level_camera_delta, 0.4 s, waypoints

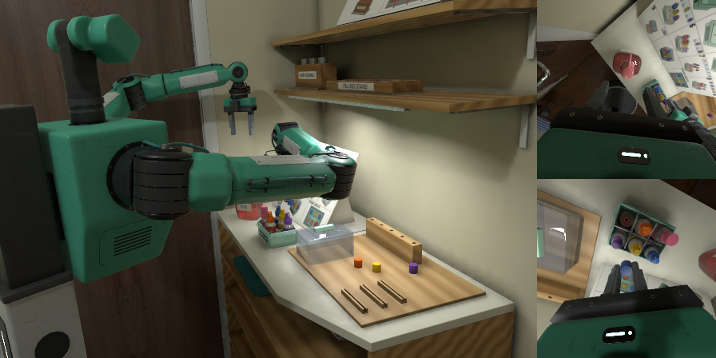R 45 412 1332, 0 100 -2, -77 1 64, 21. L -108 219 1559, 1 100 0, 90 -1 -44, 64. Base. Camera 1347, -2 25 97, 100 6 0

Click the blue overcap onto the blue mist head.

R457502548501500500479 L500500500 B500500500
